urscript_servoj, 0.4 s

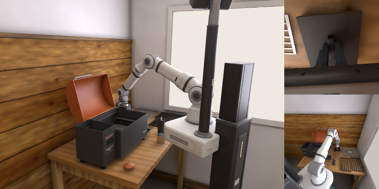R joints -10 60 78 0 41 -112, 689 116 42, 0 0 -100, 85 53 0, 12. Torso joints 503. Base. Camera -636 1012 631, 75 -62 -23, -63 -77 2
servoj([-0.1808, 1.0505, 1.3696, 0.0050, 0.7203, -1.9539])
rq_move(228)
set_torso([0.503])
set_base([0.000, 0.000, 0.0000])

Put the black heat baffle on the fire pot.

servoj([-0.1847, 0.9105, 1.4143, -0.0064, 0.8138, -1.9423])
rq_move(254)
